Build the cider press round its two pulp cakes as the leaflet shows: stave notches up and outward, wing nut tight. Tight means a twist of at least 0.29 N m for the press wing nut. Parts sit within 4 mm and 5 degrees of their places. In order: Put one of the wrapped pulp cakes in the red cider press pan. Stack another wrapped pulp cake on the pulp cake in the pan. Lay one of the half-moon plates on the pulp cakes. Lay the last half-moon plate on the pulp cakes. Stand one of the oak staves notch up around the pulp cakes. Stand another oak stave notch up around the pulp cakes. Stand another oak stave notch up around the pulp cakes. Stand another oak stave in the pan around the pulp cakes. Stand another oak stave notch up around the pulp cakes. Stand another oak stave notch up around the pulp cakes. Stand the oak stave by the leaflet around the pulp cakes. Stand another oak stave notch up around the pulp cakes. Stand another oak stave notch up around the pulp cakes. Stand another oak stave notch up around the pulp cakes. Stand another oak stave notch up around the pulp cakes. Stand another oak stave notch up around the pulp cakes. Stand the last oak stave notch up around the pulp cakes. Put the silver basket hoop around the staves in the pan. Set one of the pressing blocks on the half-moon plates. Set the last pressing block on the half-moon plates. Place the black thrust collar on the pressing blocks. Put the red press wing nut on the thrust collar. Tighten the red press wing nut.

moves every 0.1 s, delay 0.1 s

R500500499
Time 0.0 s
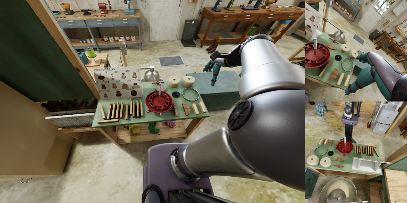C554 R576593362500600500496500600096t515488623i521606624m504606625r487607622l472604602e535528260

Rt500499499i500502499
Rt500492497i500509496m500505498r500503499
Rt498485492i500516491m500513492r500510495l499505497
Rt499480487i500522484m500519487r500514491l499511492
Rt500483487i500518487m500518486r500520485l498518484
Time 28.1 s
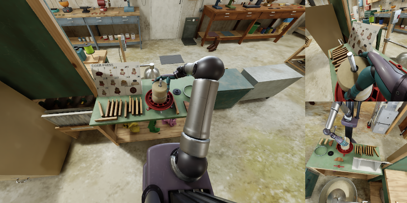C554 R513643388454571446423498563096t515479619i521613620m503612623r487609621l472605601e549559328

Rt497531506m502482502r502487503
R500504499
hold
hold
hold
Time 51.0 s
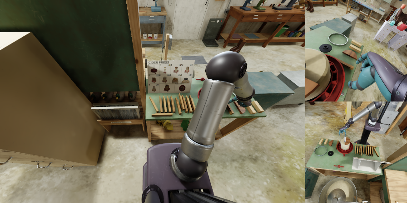C554 R653653360498596527600500506043t515507624i515587625m506543574r490540566l479539560e559552319

R572543513500501500500
R572543513
R571543514500501499500
R566541514
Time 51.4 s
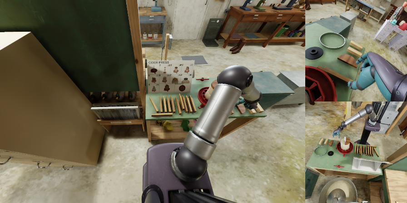C554 R676666365498597526600500505043t515507624i515587625m506543574r490540566l479539560e578570324

R559536512500501500500
R546529509
R533521507501501500500
R519513505
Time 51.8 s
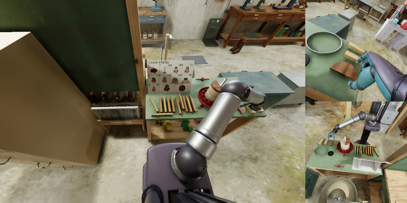C554 R691676367498597525600501504043t515507624i515587625m506543574r490540566l479539560e588585326

hold
hold
hold
hold
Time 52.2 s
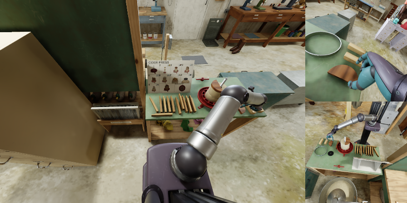C554 R695678369499597526600500504043t515507624i515587625m506543574r490540566l479539560e592591325

R499499499
hold
hold
hold
hold
R498498499
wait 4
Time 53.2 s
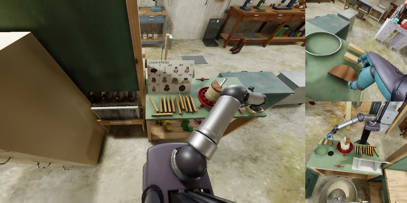C554 R694678369499597526600500504043t515507624i515587625m506543574r490540566l479539560e592591326

R498506500
R497513500
R497522500
R498526500
R499524499
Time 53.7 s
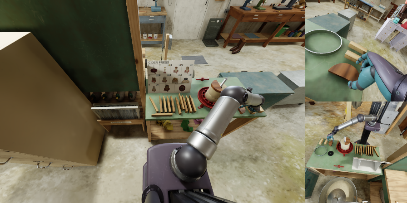C554 R694684369499597526600500504043t515507624i515587625m506543574r490540566l479539560e592594326

R499518499t500506500i500495500
R499511499500501499500
Ri500495500
R499502500t500504500i500495500
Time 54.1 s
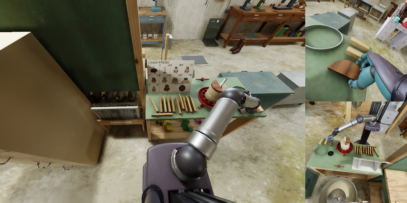C554 R694689369499597526600500503036t515512624i515582625m506543574r490540566l479539560e593597326

R499500499500500500500t500503500i500495500
R499500499t500503500i500495500
Rt501504500i501495500
Rt501515498i502485498m500500498r500500498l500500498
Rt502526495i503475494m500500497r500500497
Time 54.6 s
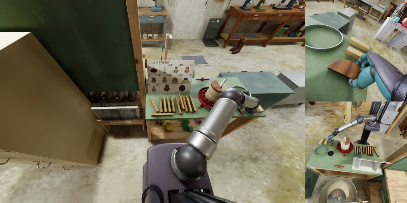C554 R694689369499597526600500503032t515514624i515578626m506543574r490540565l479539560e593598327

Rt502528494i503472493m500500497l501500497
Rt502530493i503470492m500500497r500500497
Rm500500497r500500497l501501498
Rm500500497l501500498
R499496499m500500497r500500497l500500498
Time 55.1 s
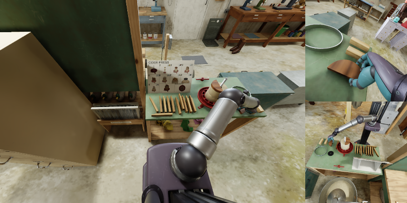C554 R694689369499597526600500503030t515515624i514577625m506544569r490540561l479540556e593598327

R499492499
R499484499m500500497r500501497l500500498
R498474500
R494465501m500500497r500501498l500501498
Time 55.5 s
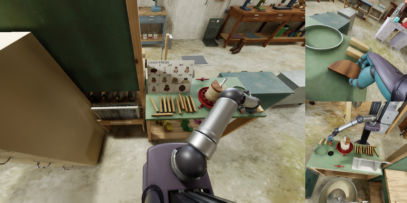C554 R694687369499597526600500503030t515515624i514577625m507544566r490540558l479540554e592595326

R487457503
R478451507e473465508
R468447511t502530493m500501499r499501499l500501499
R460445514
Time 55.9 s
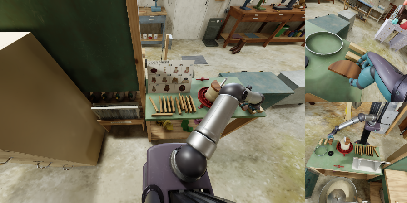C554 R691676370499597526600500503030t515515624i514577625m507544563r490541557l478541552e588588327

R454446516
R451447517m500501500r500502499
R449448518
R449447518
